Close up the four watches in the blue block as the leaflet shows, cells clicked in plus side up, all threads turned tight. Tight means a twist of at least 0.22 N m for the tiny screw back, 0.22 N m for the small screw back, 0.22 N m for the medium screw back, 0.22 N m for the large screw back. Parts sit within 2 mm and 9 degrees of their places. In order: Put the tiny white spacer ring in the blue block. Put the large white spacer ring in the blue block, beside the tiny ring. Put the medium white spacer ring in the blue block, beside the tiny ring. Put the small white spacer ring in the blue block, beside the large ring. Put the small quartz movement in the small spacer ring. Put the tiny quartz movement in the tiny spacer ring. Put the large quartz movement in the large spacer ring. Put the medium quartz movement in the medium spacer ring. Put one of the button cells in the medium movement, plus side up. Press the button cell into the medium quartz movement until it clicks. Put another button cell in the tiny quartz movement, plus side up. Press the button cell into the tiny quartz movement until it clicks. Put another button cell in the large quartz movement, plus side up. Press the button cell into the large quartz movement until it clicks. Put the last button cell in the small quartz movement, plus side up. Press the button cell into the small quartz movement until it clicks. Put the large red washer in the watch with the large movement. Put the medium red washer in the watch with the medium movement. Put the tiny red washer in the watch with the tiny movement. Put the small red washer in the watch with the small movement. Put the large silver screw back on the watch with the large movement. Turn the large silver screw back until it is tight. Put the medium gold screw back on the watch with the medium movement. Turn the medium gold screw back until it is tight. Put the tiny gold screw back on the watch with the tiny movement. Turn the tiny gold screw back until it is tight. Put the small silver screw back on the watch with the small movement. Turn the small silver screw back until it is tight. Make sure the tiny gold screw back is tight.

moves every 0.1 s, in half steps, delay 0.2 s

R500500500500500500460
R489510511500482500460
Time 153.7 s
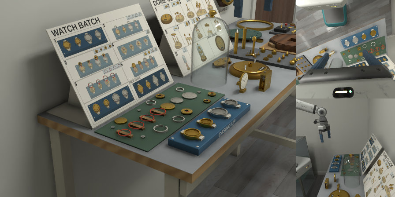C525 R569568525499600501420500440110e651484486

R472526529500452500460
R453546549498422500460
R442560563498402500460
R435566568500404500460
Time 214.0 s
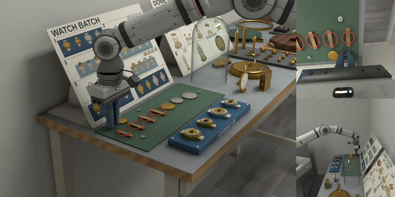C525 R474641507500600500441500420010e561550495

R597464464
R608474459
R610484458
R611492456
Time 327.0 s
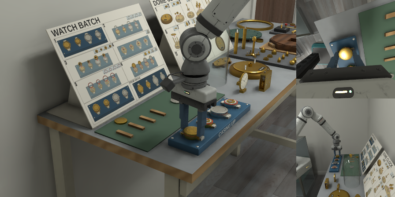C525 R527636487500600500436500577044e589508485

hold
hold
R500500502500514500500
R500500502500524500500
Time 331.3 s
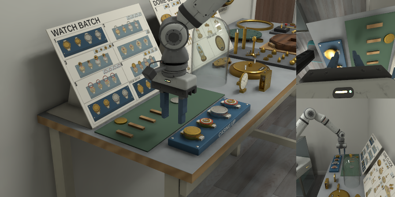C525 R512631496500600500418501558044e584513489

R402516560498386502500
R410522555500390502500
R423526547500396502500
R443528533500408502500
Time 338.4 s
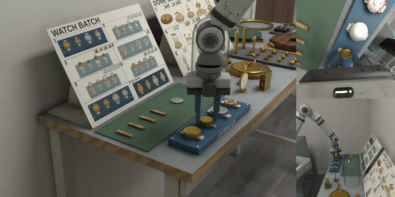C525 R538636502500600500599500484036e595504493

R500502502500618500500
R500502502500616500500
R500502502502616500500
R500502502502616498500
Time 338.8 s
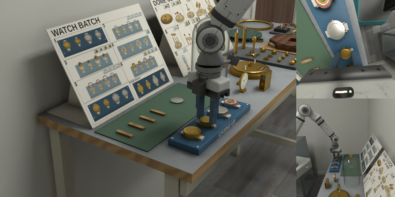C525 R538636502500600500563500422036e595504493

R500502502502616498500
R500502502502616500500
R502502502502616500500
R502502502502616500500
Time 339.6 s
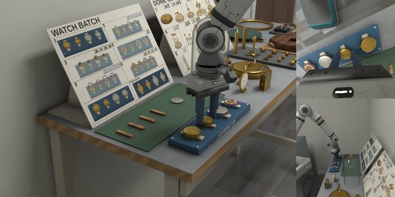C525 R538636502499600500412499453036e595504493

R502502500500616500500
R502502500500616498500
R500502500502616498500
R500502500502616498500
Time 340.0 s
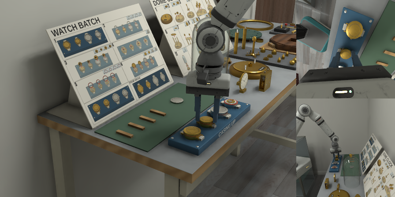C525 R538636502500600500403500523036e595504493

R500502500502616500500
R500502500500608500500
R500502500500570500500
hold
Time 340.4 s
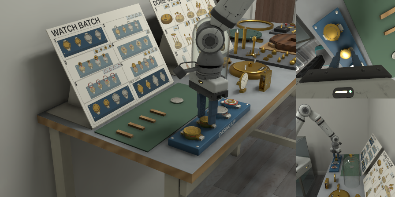C525 R538636502500600500451500587036e595504493

hold
R500502500500500500500
hold
hold
R500502500500498500510
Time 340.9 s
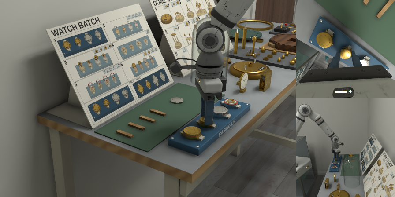C525 R538636502500600500491500600036e595504493

R500502500500498500508
hold
hold
R500498500500498500500
R500498500500484500500
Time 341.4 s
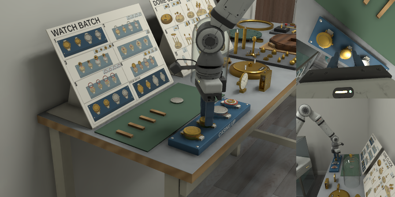C525 R538636502500600500491500600044e595504493

R500498500500466500500
R500498500500432500500
R500500500500402500500
R500500500498386500500
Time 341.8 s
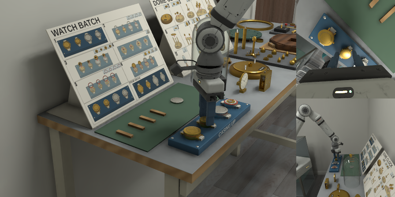C525 R538636502500600500474500597044e595504493

R500500500498384500500
R500500502498384502500
R500500500500384502500
R500500500500384500500
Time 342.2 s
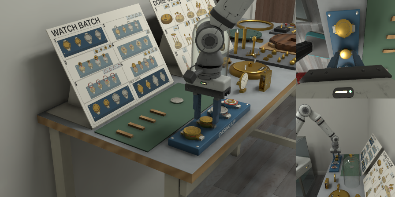C525 R538636502500600500412500548044e595504493

R500498500500384500500
R500500500498384500500
R502500500498384500500
R500500500500384500500
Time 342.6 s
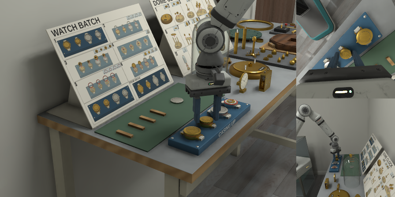C525 R538636502500600500405500467044e595504493

R500498500500384500500
R500498500500384500500
R500500500498384500500
R500500500498384500500
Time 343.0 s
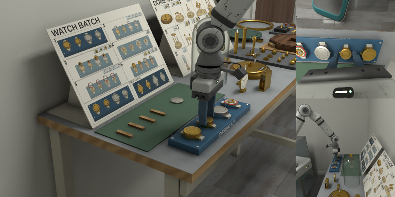C525 R538636502500600500460500408044e595504493

R500500500500384500500
R500500500500384500500
R500500498500392500500
R500500500500430500500
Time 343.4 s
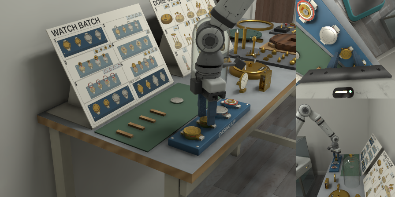C525 R538636502500600500541500409044e595504493

R500500500500472500500
hold
R500500500500500500460
R502500500500500500460
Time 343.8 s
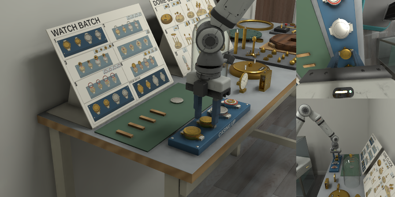C525 R538636502500600500575500434044e595504493

R502500500500500500460
R500498500500500500460
hold
hold
R500498500500508500500
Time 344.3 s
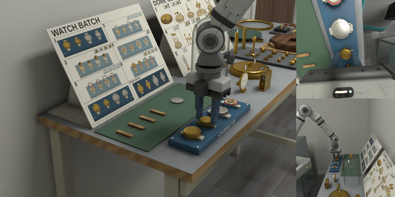C525 R538636502500600500575500434036e595504493

R500498500500544500500
R500498500500584500500
R500498500500604500500
R500498500500608500500
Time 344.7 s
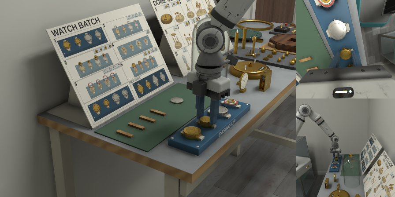C525 R538636502500600500560500420036e595504493

R500498500502608500500
R500498502502608500500
R500498502502608500500
R500498502502608500500
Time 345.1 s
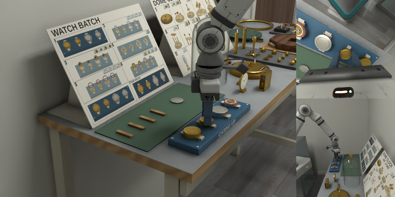C525 R538636502500600500497500400036e595504493

R500498502502608500500
R500498502502608498500
R500498502502610498500
R500498502502610500500
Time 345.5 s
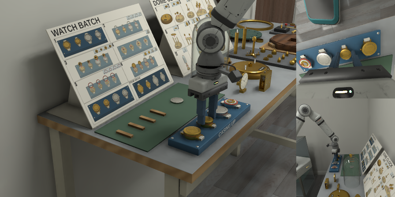C525 R538636502500600500421499438036e595504493

R500498502502608500500
R500498502502608500500
R500498502502608498500
R500498502502608498500
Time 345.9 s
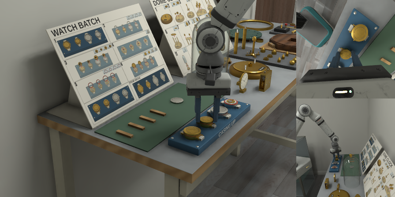C525 R538636502500600500401500512036e595504493

R502498502500608500500
R502498502500608500500
R502498502502608500500
R502498502502602498500
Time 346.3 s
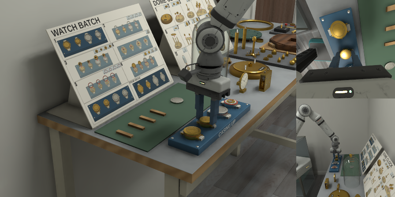C525 R538636502500600500437500578036e595504493

R502498502502566498500
R502498502500526500500
hold
hold
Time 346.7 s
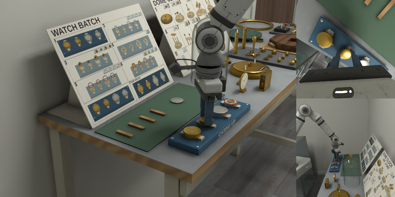C525 R538636502500600500490500600036e595504493

R502498502500498498510
R502498502500498498508
hold
hold
R500500498500492500500
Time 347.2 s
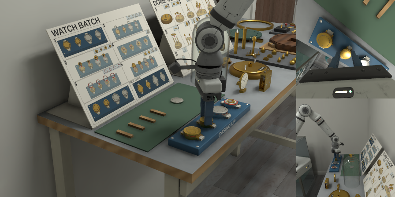C525 R538636502500600500491500600037e595504493

R500500498500458500500
R500500500500420500500
R500500500500398502500
R500500500500394502500
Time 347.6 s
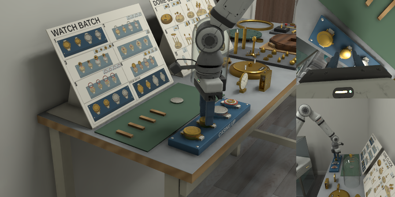C525 R538636502500600500486500599044e595504493

R502500500498394500500
R500500500498394500500
R500500500500394500500
R500500500500394500500
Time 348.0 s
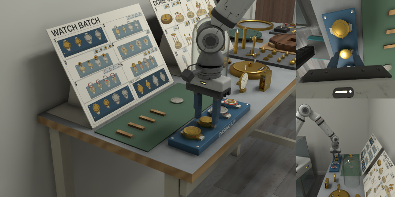C525 R538636502500600500419500558044e595504493

R500500498500394500500
R500500500498396500500
R500498500498394500500
R500498500498394500500
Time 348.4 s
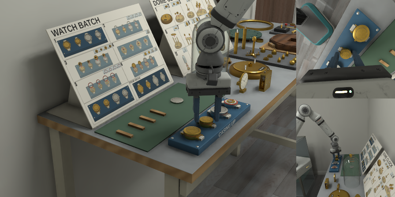C525 R538636502500600500401500486044e595504493

R500500500500394500500
R500500500500394500500
R500500500500394500500
R500500500498394500500
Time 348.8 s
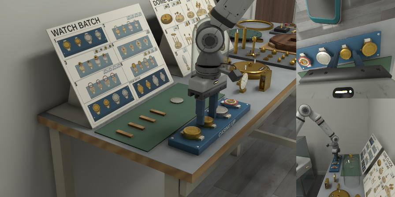C525 R538636502500600500438500422044e595504493

R500500500498394500500
R500500500500394500500
R502500500500394502500
R502498500498402500500
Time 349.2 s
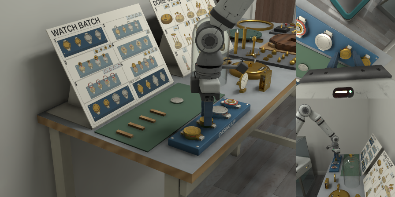C525 R538636502500600500509500400044e595504493

R500498500500438500500
R498500500500476500500
hold
R500500500500500500460
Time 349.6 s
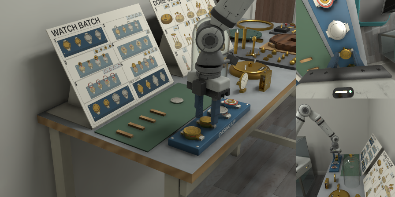C525 R538636502500600500567500426044e595504493

R502500500500500500460
R502500500500500500460
R500498500500500500460
hold
